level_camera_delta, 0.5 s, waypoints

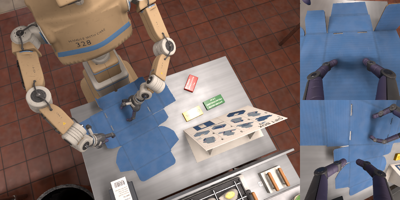R -200 1176 177, 37 91 20, 80 -42 44, 23, tips 0 -17 145, 0 23 146. L -127 1243 335, -51 81 -28, -48 0 88, 64, tips 0 41 146, 0 -40 146. Base. Camera 2081, 1 95 32, 100 -1 0

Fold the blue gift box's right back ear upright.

R479550489501500499507t500494501i500500500 L500513504502500498503t500501501i500498502 B500500500
